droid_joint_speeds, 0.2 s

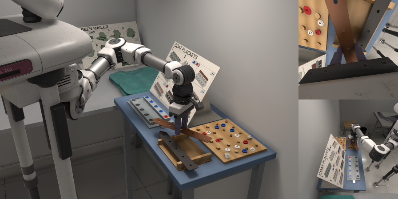R joints -25 103 86 120 76 87 -13, 573 -249 73, -1 -1 -100, -99 -14 1, 38. Torso joints 591. Camera -254 -898 741, 63 63 -46, 70 -71 -1

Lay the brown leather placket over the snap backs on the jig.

[-0.40, 0.08, -0.02, 0.24, -0.05, -0.10, -0.86, 0.69, 0.000]
